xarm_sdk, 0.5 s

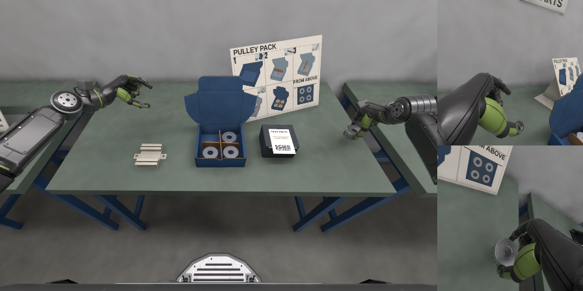R 572 -519 76, 1 0 -100, 96 -30 1, 34, tips 15 13 124, 15 80 126, 6 44 65, -10 41 58, -21 40 53. L 621 244 197, 23 -76 -60, -94 -1 -35, 39, tips 15 -9 124, 15 -84 125, 6 -43 74, -10 -40 66, -21 -39 60. Base. Head 0 52. Camera 99 -1 579, 62 0 -78, 0 -100 0
right.set_servo_cartesian([572.2, -518.6, 76.3, 179.4, -0.4, 72.8])
right.set_gripper_position(299)
right.move_thumb(15.1, 12.8, 124.4)
right.move_index(15.2, 79.5, 125.5)
right.move_middle(6.1, 43.7, 64.8)
right.move_ring(-9.8, 40.8, 57.9)
right.move_little(-21.4, 40.2, 52.7)
left.set_servo_cartesian([620.6, 243.6, 197.3, -149.9, -46.0, -111.9])
left.set_gripper_position(349)
left.move_thumb(14.7, -9.4, 124.2)
left.move_index(15.0, -84.2, 125.5)
left.move_middle(6.1, -43.4, 74.4)
left.move_ring(-9.8, -39.8, 66.1)
left.move_little(-21.1, -38.7, 59.7)
base.move(0.0, 0.0, 0.0)
head.move(0.0, 51.6)

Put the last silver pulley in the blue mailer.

right.set_servo_cartesian([566.9, -421.0, 119.0, 179.3, -0.6, 68.9])
right.set_gripper_position(167)
right.move_thumb(16.0, 31.0, 121.7)
right.move_index(16.6, 61.9, 122.6)
right.move_middle(6.1, 44.7, 62.7)
right.move_ring(-9.8, 42.0, 56.2)
right.move_little(-21.3, 41.1, 51.4)
left.set_servo_cartesian([620.5, 244.3, 197.1, -149.9, -46.0, -111.9])
left.set_gripper_position(348)
left.move_thumb(14.8, -9.6, 124.2)
left.move_index(14.7, -84.8, 125.5)
left.move_middle(6.1, -43.7, 74.0)
left.move_ring(-9.9, -39.8, 66.0)
left.move_little(-20.8, -38.6, 59.8)
